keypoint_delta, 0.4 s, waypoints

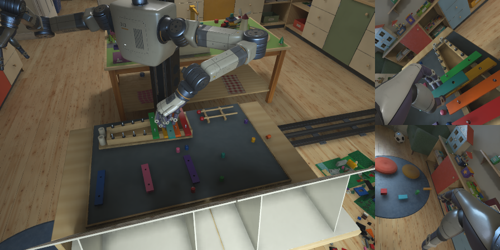R -736 468 935, 0 100 0, -48 0 -88, 96, tips 15 -12 123, 21 106 124, 4 106 125, -13 107 122, -28 104 102. L -75 605 696, 1 100 -1, 98 0 20, 20, tips 15 -29 124, 23 -64 125, 6 -64 125, -10 -43 56, -22 -42 51. Base. Camera 720, 0 66 75, 100 0 0

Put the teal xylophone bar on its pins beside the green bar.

R500500500 L407507537483501498513500502t502475491i498513496m499514494r500500500l500500500 B500500500
